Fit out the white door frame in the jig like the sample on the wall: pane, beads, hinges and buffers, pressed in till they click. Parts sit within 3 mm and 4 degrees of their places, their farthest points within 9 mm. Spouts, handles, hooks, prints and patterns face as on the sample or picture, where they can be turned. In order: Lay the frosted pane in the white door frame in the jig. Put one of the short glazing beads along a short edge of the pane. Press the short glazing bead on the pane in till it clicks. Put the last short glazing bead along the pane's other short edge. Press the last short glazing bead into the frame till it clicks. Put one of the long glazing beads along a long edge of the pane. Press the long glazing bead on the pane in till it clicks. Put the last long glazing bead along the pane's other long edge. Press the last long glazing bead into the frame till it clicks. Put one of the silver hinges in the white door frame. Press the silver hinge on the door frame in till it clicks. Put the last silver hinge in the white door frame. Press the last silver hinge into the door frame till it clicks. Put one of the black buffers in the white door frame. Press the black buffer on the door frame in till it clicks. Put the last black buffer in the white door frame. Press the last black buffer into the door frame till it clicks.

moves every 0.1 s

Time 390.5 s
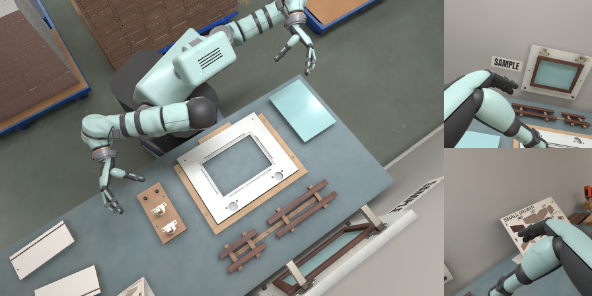C570 R440686285578540452454485413081t513490603i518589604m503590605e486671339 L555672379458551425416510554081t513510603i518411604m503411605e570704475

R499499500 L499498500
R498496501 L498495501
R496490502500500499500e499490510 L496489502500500499500e496489504
R495482502499500499500e498483510 L495481502499500499500e491479509
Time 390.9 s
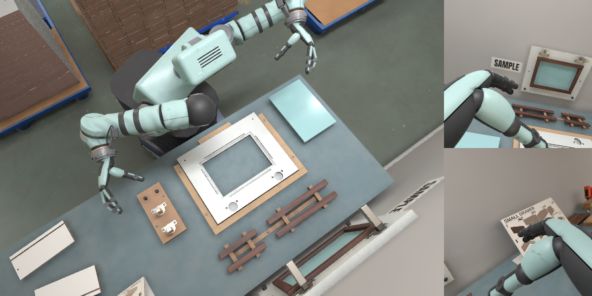C570 R440683285578540452454485413081t513490603i518589604m503590605e485669341 L555668380458551425416510554081t513510603i518411604m503411605e569702476

R494474504499500498500e503496479 L494474504e490473509
R489467507499500498500e499495470 L496472502e491473505
R483460509498500497500e488475493 L499472498e492472503
R483462511497500496500e485467508 L499476499e492474504
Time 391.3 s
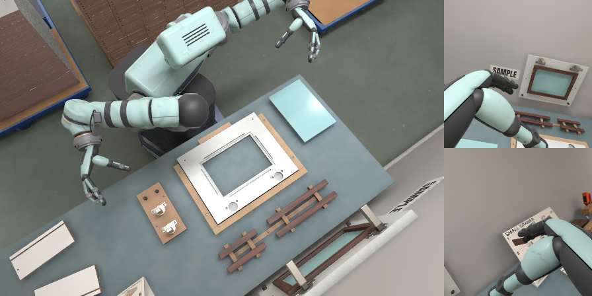C570 R434667289580535451453484413081t513490603i518589604m503590605e481660336 L553656380458551425416511554081t513510603i518411604m503411605e564689479

R484466511497500496500e488469510 L499479501500500499500e493477505
R486468510497500496500e489471509 L500480501e494478504
R486467510498500497500e488469510 L500479499e494477503
R484466510498500497500e487468511 L500479499e494476503
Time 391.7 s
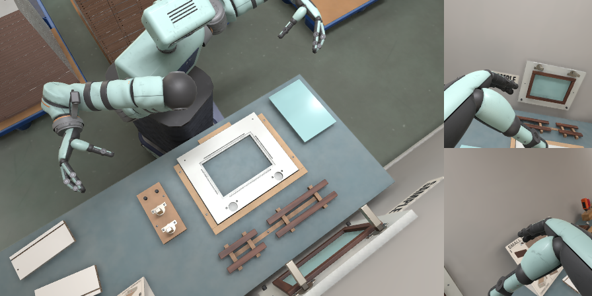C570 R428652294581529449452483414081t513490603i518589604m503590605e474645341 L553647380458551425417512554081t513510603i518411604m503411605e561678481

R485469509498500497500e488470510 L500480499e494478503
R486470509498500497500e489471509 L500480499e494478502
R486469510497500497500e488470509 L500480499500499501500e494477502
R487472509498500497500e489471509 L501482499e495479502
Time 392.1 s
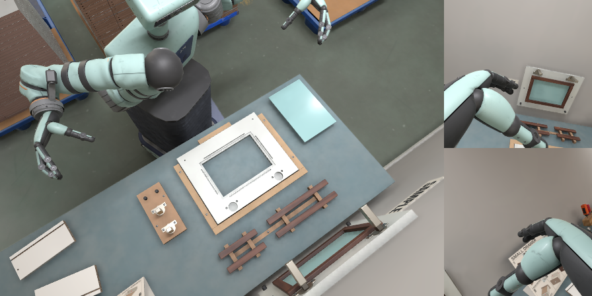C570 R422638298582523448451482414081t513490603i518589604m503590605e468630346 L554638380459551425416511553081t513510603i518411604m503411605e558667483

R490478506499500497500e492475506 L501487499501500500500e495481503
R494487504e496486503 L501493498e497488501
L502499498
hold
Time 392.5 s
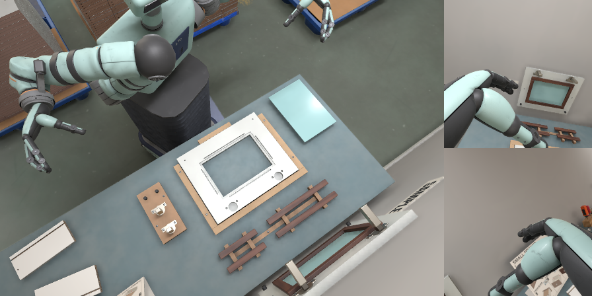C570 R420634299583521448451483415081t513490603i518589604m503590605e465623347 L555637380458552425416510554081t513510603i518411604m503411605e556662484

hold
L497496501500500500500
hold
B501501497
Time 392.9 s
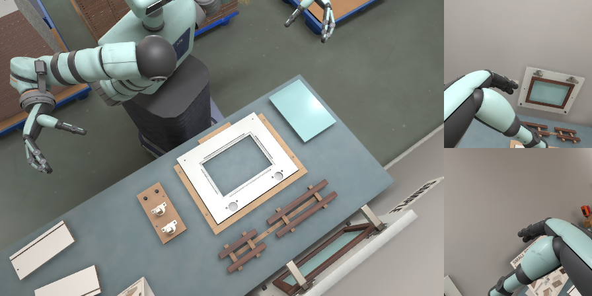C570 R420634299583521448451483415081t513490603i518589604m503590605e465623347 L555636379458552425416510554081t513510603i518411604m503411605e556662484

B504507487
B510515472
B517522457
R505497502 B521528445
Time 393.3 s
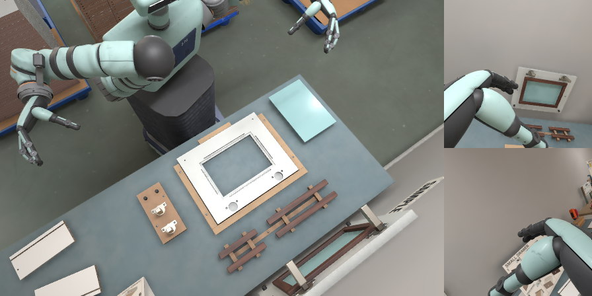C570 R415634304577521440443483420081t513490603i518589604m503590605e466623347 L557636370451552430422510562081t513510603i518411604m503411605e568662476

B524532437
B525533434
B524532437
B521528444
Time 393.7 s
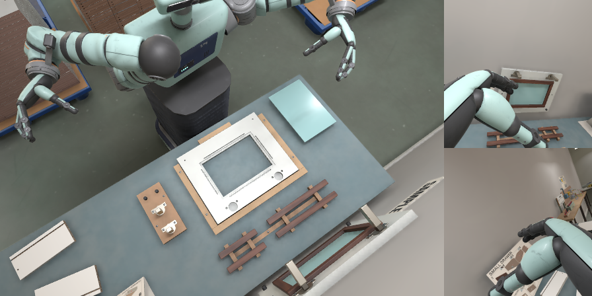C570 R411633315564521426428483433081t513490603i518589604m503590605e467623348 L563637352438551441436510576081t513510603i518411604m503411605e592662454

B517523455
L496497500500500500500 B511516470
B505507486
L495497502
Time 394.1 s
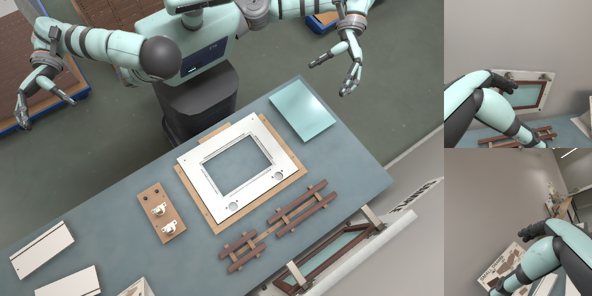C570 R409633320558521421423483439081t513490603i518589604m503590605e467622348 L564637344433551446442510581081t513510603i518411604m503411605e602662441

hold
hold
hold
hold
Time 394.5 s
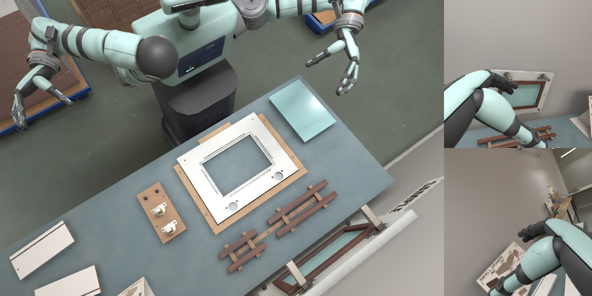C570 R407634320558521421423483439081t513490603i518589604m503590605e467622348 L562636345434551446442510581081t513510603i518411604m503411605e602662441

hold
hold
hold
hold
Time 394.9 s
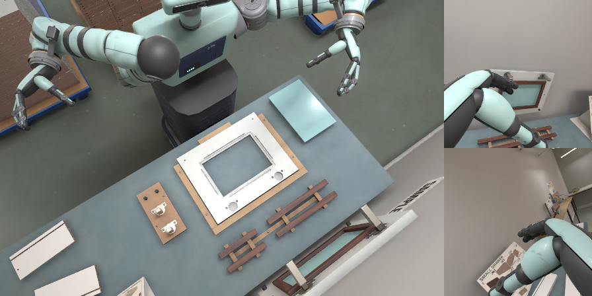C570 R408633320558521421423483439081t513490603i518589604m503590605e467622348 L562636345433551446442510581081t513510603i518411604m503411605e602662441

hold
Lm500503500
Li498500500m500520498
Li496500500m500543483
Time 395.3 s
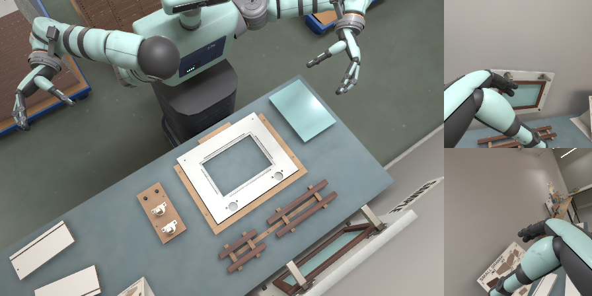C570 R408633320558521421423483439081t513490603i518589604m503590605e467623348 L563636345433551446442510581081t513510603i517411604m503423605e602662441

Li495500500m501547463
Lm502531463
Lm502512476
hold
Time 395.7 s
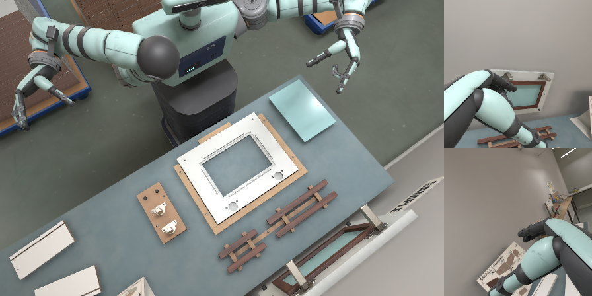C570 R408633320558521421423483439081t513490603i518589604m503590605e467622348 L563636345433551446442510581060t513510603i513413604m505463567e602662441

Lm500501495
hold
L499500501
L499503501501501500500m500500499
L500509501501502499500
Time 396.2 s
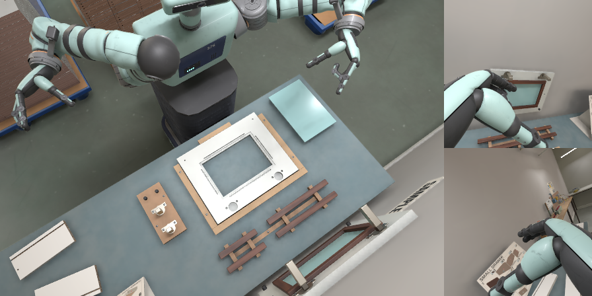C570 R408633320558521421423483439081t513490603i518589604m503590605e467622348 L563637345433552447442509581060t513510603i513413604m505463563e602662442

L502516500502503498500e503512497
L503522501503504498500e505518497
L503527502503505498500e504521500
L505531504504506498500e505526502
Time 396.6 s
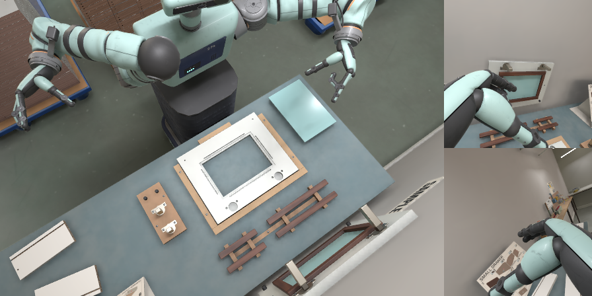C570 R408633320558521421423483439081t513490603i518589604m503590605e467623348 L564648345432555453448508585060t513510603i513413604m505463563e604669442

L506535507504507498500e504528503
L506541509504508498500e504533508
L507543512503508498500e502535510
L508546516503508498500e500538513
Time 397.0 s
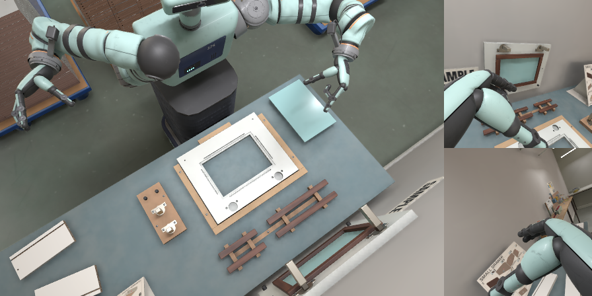C570 R408633320558521421423483438081t513490603i518589604m503590605e467622348 L567666349428560463458505590060t513510603i513413604m505463563e606683446

L508547520503508499500e498539519
L509548524502508499500e495539523
L510548528501508498500e492537528
L509547533501507497500e489535533
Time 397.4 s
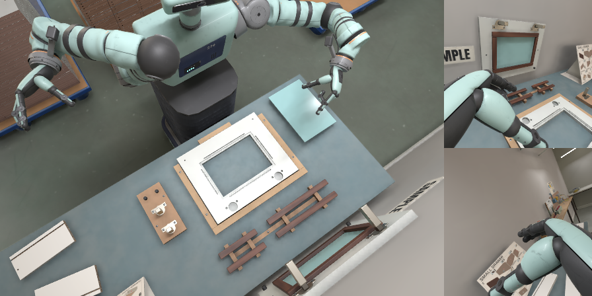C570 R408633320558521421423483438081t513490603i518589604m503590605e467622348 L572688360426562473469504595060t513510603i513413604m505463563e603700457

L509545537501506497500
L508543540500505497500
L507540542500504497500e479520543
L506537545501503496500e476514545
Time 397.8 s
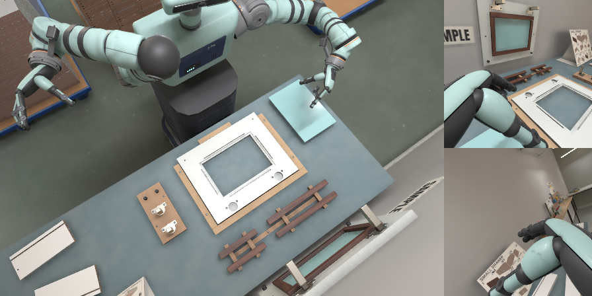C570 R408633320558521421423483439081t513490603i518589604m503590605e467622348 L576708377427565478475505597060t513510603i513413604m505463563e595713476

L504534547501503494500e474508545
L502530547501503494500e473502544
L500525546502502494500e473496541
L499520544503502493500e473490539
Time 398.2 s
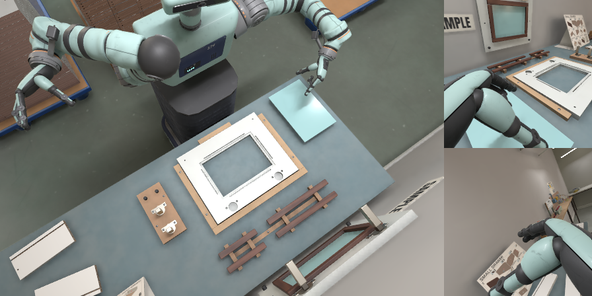C570 R408633320558521421423483439081t513490603i518589604m503590605e468623348 L578722398433571480478507597060t513510603i513413604m505463563e582715496

L498517543503503493500e474486534
L497513540504503493500e476484530
L497509536504502494500e478482526
L496507532504502494500e480481522
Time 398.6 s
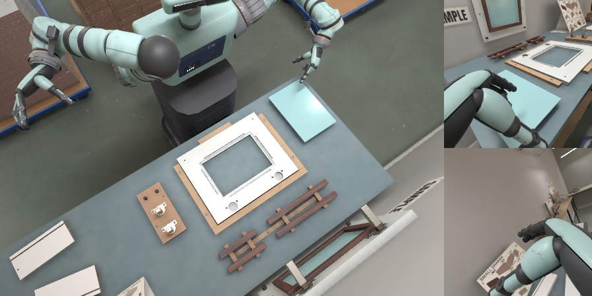C570 R408633320558521421423483439081t513490603i518589604m503590605e468623348 L578729416440579485482504598060t513510603i513413604m505463563e570709510

L496505527504503495500e484481518
L496503522503503496500e487483514
L496501517503502497500e490487510
L497500513502501498500e493490506
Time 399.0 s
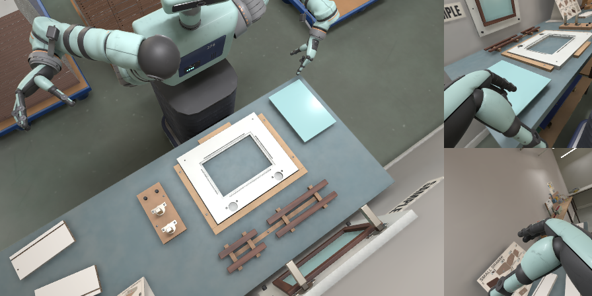C570 R408633320558521421423483439081t513490603i518589604m503590605e468623348 L577731427445583491485501599060t513510603i513413604m505463563e563702517

L498499508501501498500e495495504
hold
hold
hold
hold
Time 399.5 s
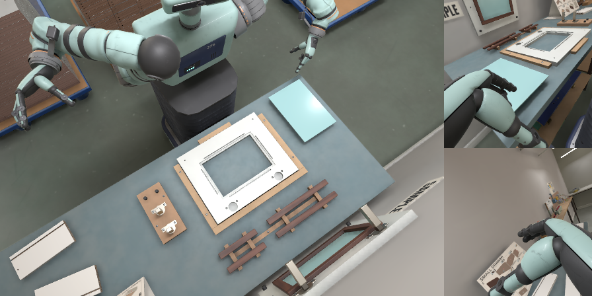C570 R408633320558521421423483439081t513490603i518589604m503590605e468623348 L577732429446584492486500599060t513510603i513413604m505463563e562701518

hold
L498497500
hold
L498497501
L498498501
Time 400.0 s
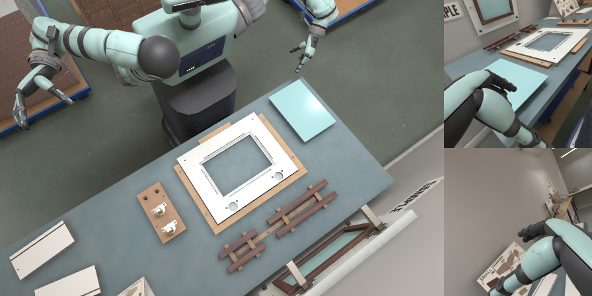C570 R408633320558521421423483439081t513490603i518589604m503590605e468623348 L576731429446584492486500599060t513510603i513413604m505463563e562700518

hold
hold
Rm500497500
Ri498500500m500480498
Ri496500500m500457483
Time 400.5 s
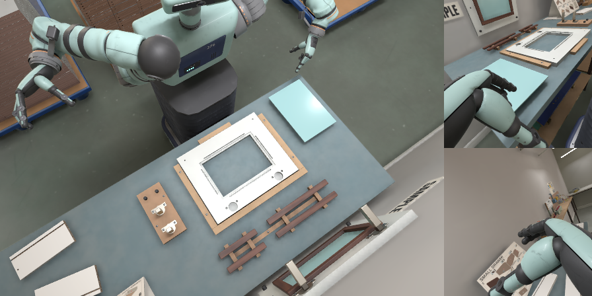C570 R408633320558521421423483439081t513490603i517589604m503578605e468623348 L576731429446584492486500599060t513510603i513413604m505463563e562700518

Ri495500500m501453463
Rm502469463
Rm502488476
hold
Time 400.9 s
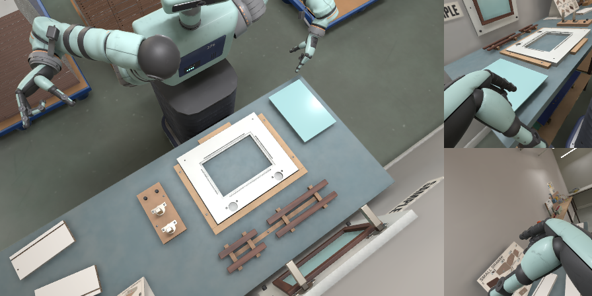C570 R408633320558521421423483439060t513490603i513587604m505537567e468623348 L576731429446584492486500599060t513510603i513413604m505463563e562700518

Rm500499495
hold
R498498501
R497496502500502501500m500500499
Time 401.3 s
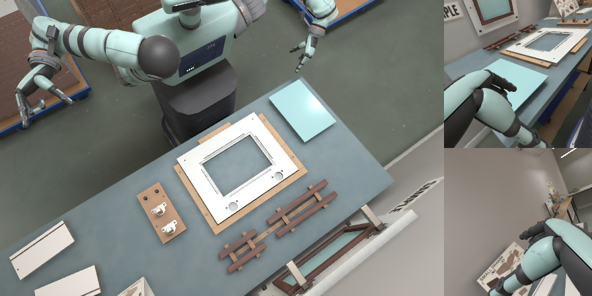C570 R408633320558521421423482439060t513490603i513587604m505537563e468623348 L576731429446584492486500599060t513510603i513413604m505463563e562700518

R497492504500505503500
R498487506501507505500e506513488
R499482507501509507500e507517483
R502478509500511509500e509521481
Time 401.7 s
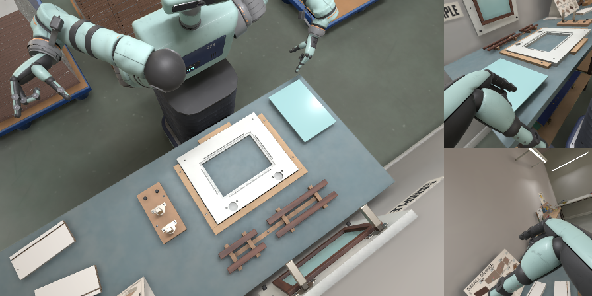C570 R407627323545527415418476449060t513490603i513587604m505537563e470628343 L576731429446584492486500599060t513510603i513413604m505463563e562700518

R509473510499513511500e511526481
R517471511499514513500e512531479
R528469510499514516500e511535477
R541470507498514518500e510542475
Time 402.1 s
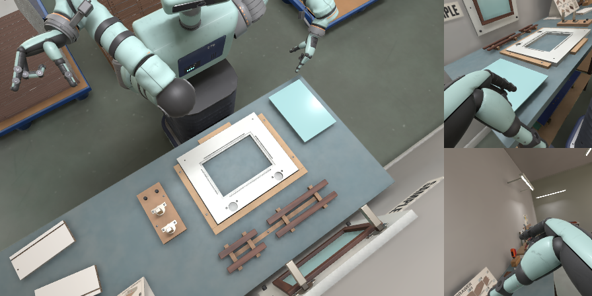C570 R417614327518533407416456468060t513490603i513587604m505537563e475641334 L576731429446584492486500599060t513510603i513413604m505463563e562701518

R555474503497514521500e510549476
R569483499497513523500e508553479
R582495494497512525500e505559480
R592512489496510527500e501564483
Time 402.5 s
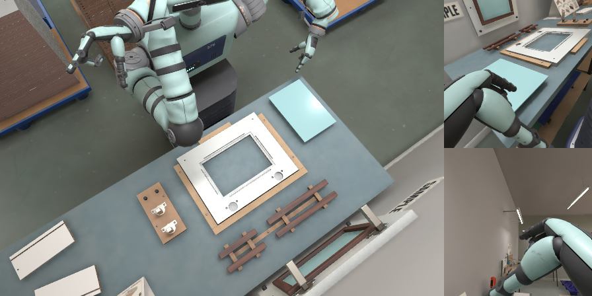C570 R450609326485530406433427487060t513490603i513587604m505537563e478664324 L576731429446584492486500599060t513510603i513413604m505463563e562700518

R598532485496506528500e498568487
R603550483496501530500e494569493
R626562478494487534500e494565500
R659568476497463534500e500549507
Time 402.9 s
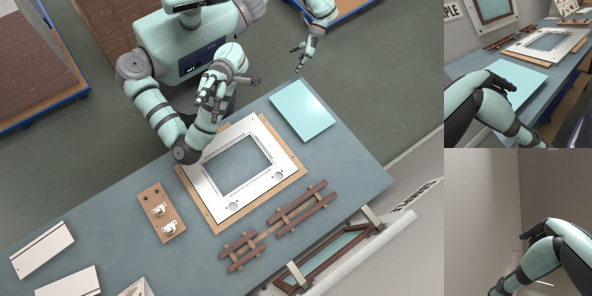C570 R503632316484512402477403492060t513490603i513587604m505537563e476693320 L576731429446584492486500599060t513510603i513413604m505463563e561700518

R669575484507446528500e507527511
R651584499519443520500e509513511
R624594513529448514500e509508510
R598600523536456511500e508506509 L498498500
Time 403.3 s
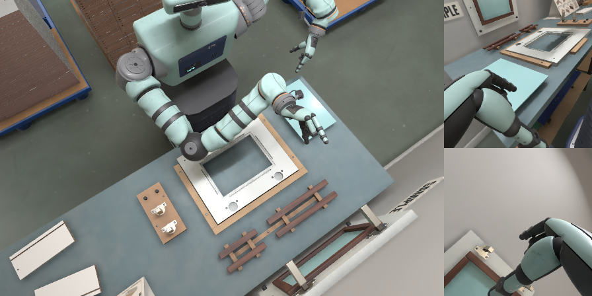C570 R569672318548545425522410461060t513490603i513587604m505537563e480701326 L576731429446584492486500599060t513510603i513413604m505463563e561700518

R574597528539464508500e507505508
R553588531540472505500e506504507
R537575530539480503500e505502506
R525561527536486502500e505501505
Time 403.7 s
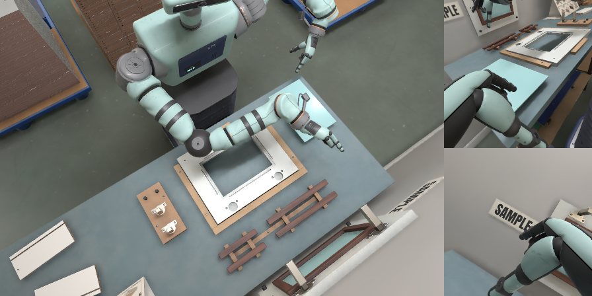C570 R591712332562576481547445431060t513490603i513587604m505537563e484704330 L576731429446584492486500599060t513510603i513413604m505463563e561700518

R516548523532490501500e504501504
R511535518527494500500e504501504
R507523513520497500500e504500504
R503515508513498500500e503500503
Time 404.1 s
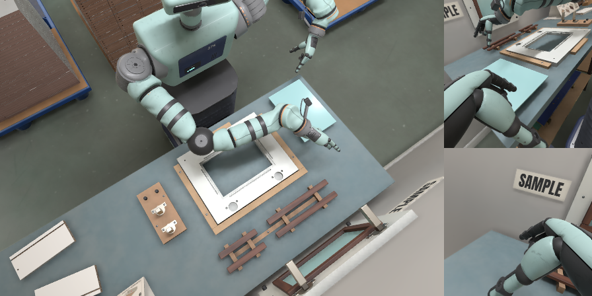C570 R596727340562577514553472420060t513490603i513587604m505537563e485705332 L576731429446584492486500599060t513510603i513413604m505463563e561700518

R501506504507499500500
R499500502
hold
hold
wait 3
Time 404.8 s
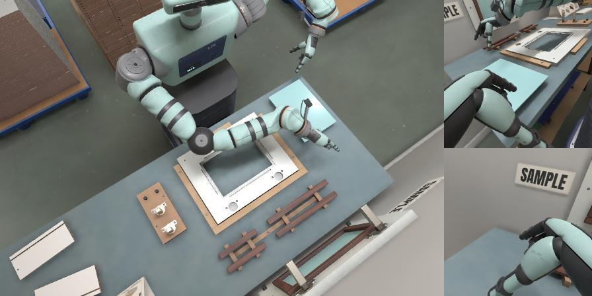C570 R597728341562577517553476419060t513490603i513587604m505537563e485705332 L576731429446584492486500599060t513510603i513413604m505463563e561700518

R498496501
R497496501
hold
hold
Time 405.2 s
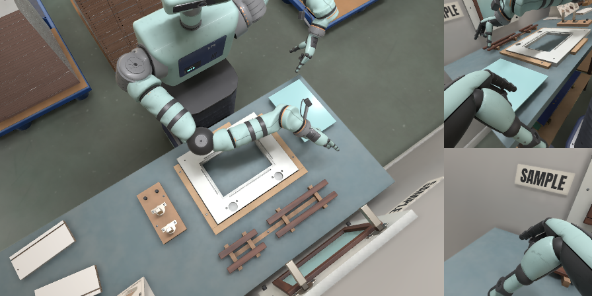C570 R596728341562577517553476419060t513490603i513587604m505537563e485705332 L576731429446584492486500599060t513510603i513413604m505463563e561700518

R500502499 L498503501
R500508498 L498508502
R501516497 L497515503
R502522495 L496521504
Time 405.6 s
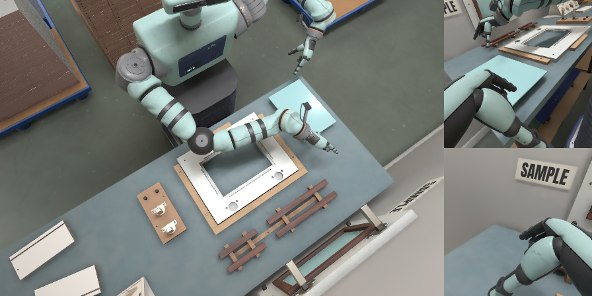C570 R597734340562577517553476419060t513490603i513587604m505537563e485707333 L576737430446584492486500599060t513510603i513413604m505463563e560703519

R501524496501500499500 L497523503
R500523498e501508506 L499522502501501500500
R499519500500500500500 L500519500
R498515502 L500514499500500500500
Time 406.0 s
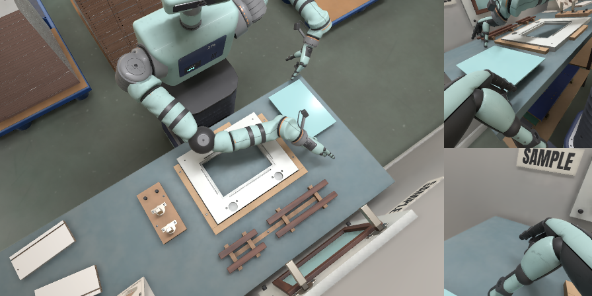C570 R598744339562576518553476419060t513490603i513587604m505537563e485711335 L576747430446584493487500599060t513510603i513413604m505463563e559708518

R497510502 L500509499
R497505501 L500505499
R495502502 L502502499
R492499502 L505499498500499499500
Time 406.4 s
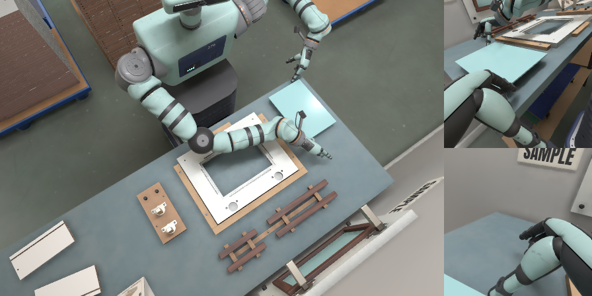C570 R597747340562576518553476419060t513490603i513587604m505537563e484714336 L577749429446584493486500599060t513510603i513413604m505463563e559710517

R488498501501500501500 L510498499500497499500
R484499501502500502500 L513498500500496500500
R480500501502500502500 L516498500500496500500i500497499
R479499501502500502500 L518498500500495500500i500496499
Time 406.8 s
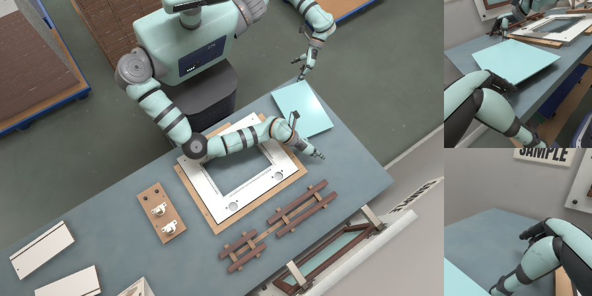C570 R590747340560577520553479418058t512492604i513587604m505537563e479716332 L584749429446584489480500598059t513510603i513414605m505463563e561710516

R479499502502501502500t500497499e487502489 L519498499500494500500i500495498
R479499504502501503500t501496499 L519499497500495499500i500495498
R480500506502500503500 L518499495500495499500
R480500507502500502500t501496499 L517498494500495500500i500494498
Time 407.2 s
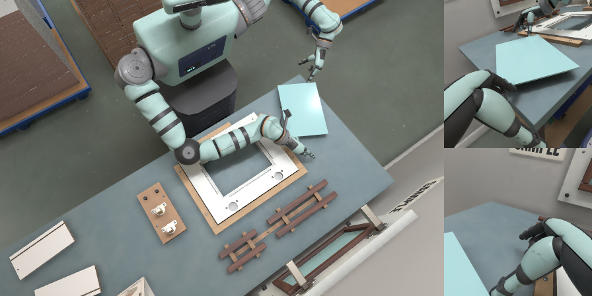C570 R581748342557579521553484417060t511490603i513587604m505537563e473717327 L593749427447584485472500596060t513511603i512413605m505463563e564710514

R480499508502500502500t502497499 L517498493500495500500i501494498
R481499509502500503500 L516498491500494499500i501494498
R482500511502500503500t503498499 L515498489500494499500
R483500513502500502500e494503497 L515498488500495499500
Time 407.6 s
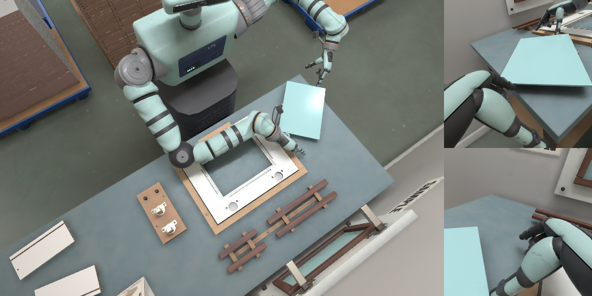C570 R573748346554581523554488417061t512489603i513587604m505537563e468720325 L600749423449584481464499593062t513511603i512409603m505463563e569710510

R483500514502500503500 L515498487500495499500
R484499515502500503500t504498500 L513498486500495500500
R486499516502500502500t504499500 L512498485500495500500i501499500
R487499517502500502500t504500500 L511498484499495499500i501500500
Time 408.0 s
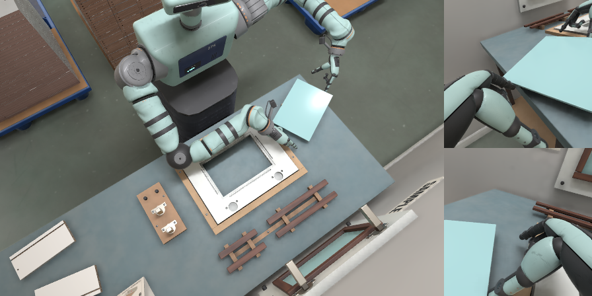C570 R566749353551582526554492416062t514487603i513587604m505537563e465723325 L607749416450584477457499590062t513511603i513408603m505463563e575711506

R488499518502500503500t502501500 L509498483499495499500i501501500
R489500519502500503500t502501500e503503505 L508499482500494499500i501501500
R491500519502500503500e504503506 L507499480500494499500i501500500
R493500520502500503500e506504507 L505499480500495500500
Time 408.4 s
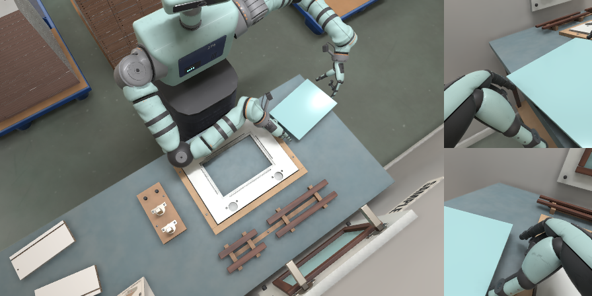C570 R562749360548583528555496416061t515489603i513587604m505537563e466725327 L611750408452584473451500587061t513511603i513410603m505463563e580711501

R494500519502500502500e506505507 L503499482500496500500i501500500
R496500516502500501500e506504507 L502498484500496499500
R497499511501500501500t501501500 L500498489
R498498507 L499498494499499500500i500501500
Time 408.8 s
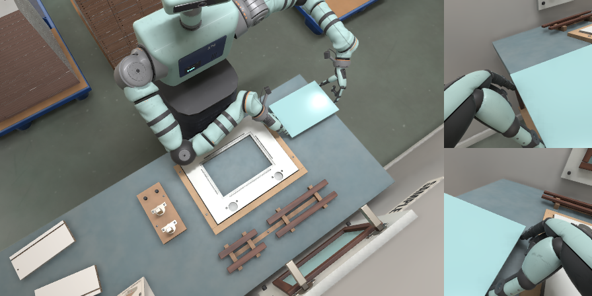C570 R560750367546584530555500416061t515489603i512588604m505537563e468727330 L613750401454584471446499584061t510511603i513411603m505463563e583710497

R500499504t502502500
R501499502i502502500 L496498500t504499501
R501499501500500500500t502503500 Li500501500
Rt502503500i503501500 Lt506498501i501502501
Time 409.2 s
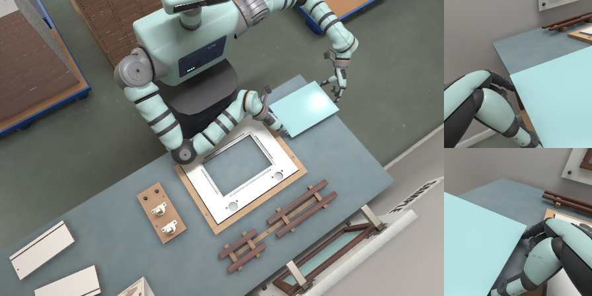C570 R561750368546584530554500416060t513491602i511590603m505537563e468727330 L612750401454584471446500584061t509512602i512412603m505463563e583711497

R500498500t502503500 Lt507498502i502504502
Rt504502500i504499501 Lt508498501i502506502
Rt502501500 Lt508497501i502506502
Rt501501500 Li502506502
